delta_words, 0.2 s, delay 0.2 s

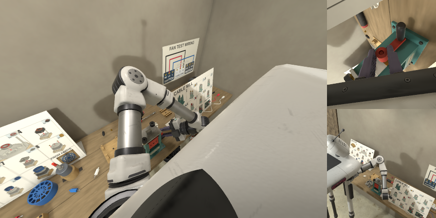R -7 519 350, -84 51 16, 40 80 -44, 23. Base. Camera 607, 0 69 72, 100 0 0

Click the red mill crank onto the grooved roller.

R left 6 near 5 close 7 B500500500
